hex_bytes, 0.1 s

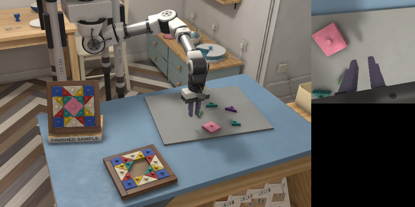R 174 854 1246, 0 100 1, -92 0 -39, 20. Base. Camera 936, 1 54 84, 100 -1 0

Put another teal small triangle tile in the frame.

70A6E68077FE8118F0D1A800800800
